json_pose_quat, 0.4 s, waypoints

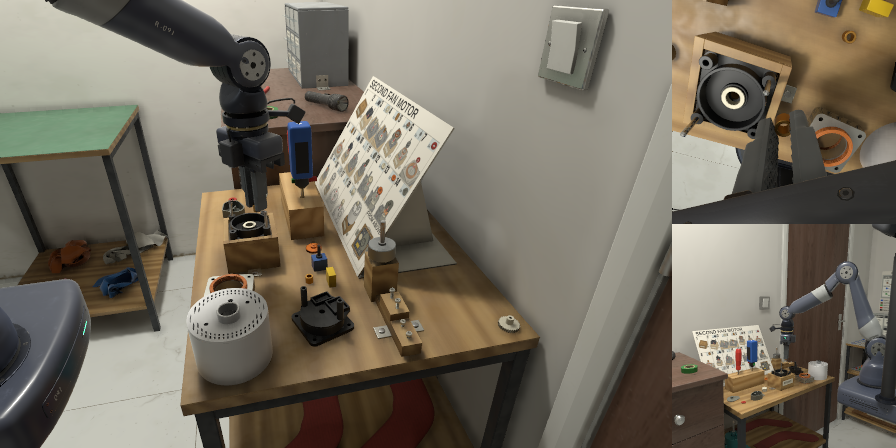R 450 199 142, 0 0 -100, 57 -83 0, 13. Base. Camera 435 -463 468, 20 85 -50, 97 -23 -1
{"arm": {"position": [0.450, 0.199, 0.142], "rotation": [0.001, -0.955, -0.296, -0.002], "gripper": 0.013}, "base": [0.000, 0.000, 0.000]}

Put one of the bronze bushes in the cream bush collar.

{"arm": {"position": [0.434, 0.248, 0.112], "rotation": [0.001, -0.966, -0.260, 0.000], "gripper": 0.000}}
